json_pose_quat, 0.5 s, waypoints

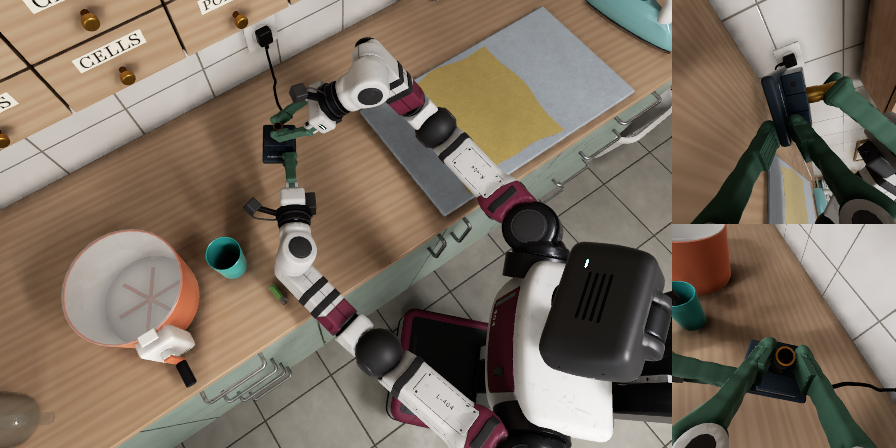R 604 -313 200, 79 22 -57, 25 -97 -2, 18. L 580 -274 137, 30 -95 -12, -3 -13 99, 11. Camera 391 148 960, 8 -35 -93, -98 -20 -1
{"right": {"position": [0.604, -0.313, 0.200], "rotation": [0.067, -0.880, -0.108, -0.457], "gripper": 0.018}, "left": {"position": [0.580, -0.274, 0.137], "rotation": [0.653, 0.742, 0.087, 0.124], "gripper": 0.011}}

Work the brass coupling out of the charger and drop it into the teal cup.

{"right": {"position": [0.602, -0.311, 0.197], "rotation": [0.062, -0.881, -0.112, -0.456], "gripper": 0.000}, "left": {"position": [0.580, -0.271, 0.135], "rotation": [0.651, 0.744, 0.092, 0.120], "gripper": 0.000}}
